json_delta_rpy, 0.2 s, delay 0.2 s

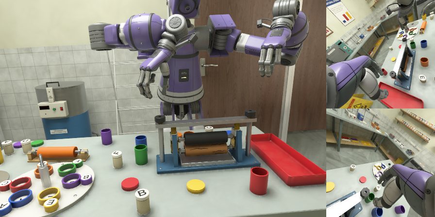R 509 -158 1049, 0 0 -100, 51 -86 0, 42, tips 15 18 124, 24 75 125, 6 76 125, -10 40 66. L 495 213 1094, 0 0 -100, -74 67 0, 43, tips 15 -18 124, 24 -75 125, 6 -76 125, -10 -41 66. Base. Camera 1190 -167 1190, -96 4 -28, 6 100 -5

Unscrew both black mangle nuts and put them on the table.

{"right": {"position": {"x": 2.4, "y": 1.1, "z": -4.7}, "rotation": {"roll": 0.1, "pitch": 0.1, "yaw": -7.3}, "grip": 0.46, "middle": {"middle_x": 0.1, "middle_y": 1.0, "middle_z": -0.1}, "ring": {"ring_x": 0.0, "ring_y": 0.0, "ring_z": 1.1}}, "left": {"position": {"x": 4.6, "y": -8.5, "z": -9.2}, "rotation": {"roll": -0.1, "pitch": -0.2, "yaw": -8.4}, "grip": 0.45}}
